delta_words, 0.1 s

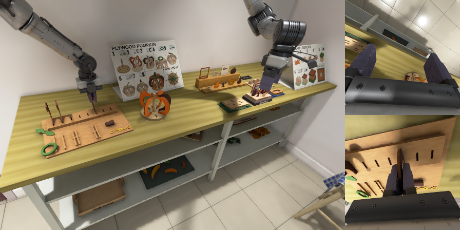R -340 460 728, 0 100 0, 84 0 54, 7. L 386 275 622, 1 100 -6, -65 -4 -76, 94. Base. Camera 555, 4 59 81, 100 -7 0

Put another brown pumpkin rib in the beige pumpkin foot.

R right 0 close 7
